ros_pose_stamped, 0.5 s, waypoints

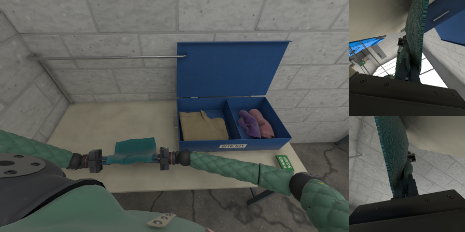R 399 288 123, -39 92 0, -67 -28 -69, 9. L 336 442 123, 38 -92 0, 67 27 69, 8. Base. Head 20 49. Camera 133 35 862, 61 22 -76, 34 -94 0
right_pose: {position: {x: 0.3988, y: 0.2878, z: 0.1226}, orientation: {x: -0.691, y: 0.144, z: 0.400, w: 0.584}}
right_gripper: {position: 0.0088}
left_pose: {position: {x: 0.3356, y: 0.4423, z: 0.1226}, orientation: {x: 0.584, y: 0.399, z: -0.146, w: 0.691}}
left_gripper: {position: 0.0080}
base: {forward: 0.0000, left: 0.0000, turn_left: 0.000}
head: {pan: 0.351, tilt: 0.851}

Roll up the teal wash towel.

right_pose: {position: {x: 0.3954, y: 0.2856, z: 0.1194}, orientation: {x: -0.706, y: 0.004, z: 0.273, w: 0.654}}
right_gripper: {position: 0.0069}
left_pose: {position: {x: 0.3316, y: 0.4416, z: 0.1196}, orientation: {x: 0.654, y: 0.273, z: -0.003, w: 0.706}}
left_gripper: {position: 0.0069}
